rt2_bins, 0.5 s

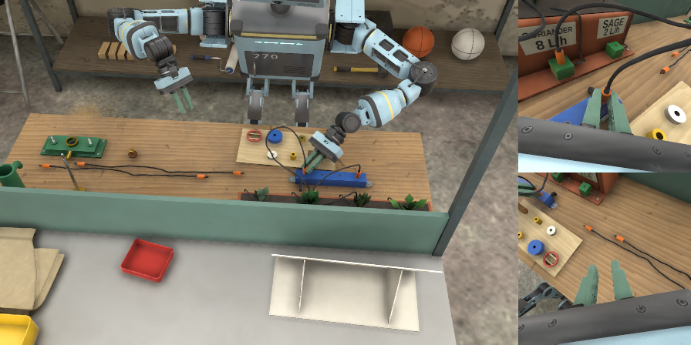R 486 -287 214, 40 41 -82, 71 -70 0, 21. L 584 125 59, 63 -62 -48, -71 -71 -1, 12. Base. Camera 1728 70 1398, -64 -6 -77, -9 100 -1

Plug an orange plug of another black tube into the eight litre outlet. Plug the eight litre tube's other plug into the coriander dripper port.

0 128 128 128 128 128 128 207 128 127 118 131 132 129 254 128 128 128
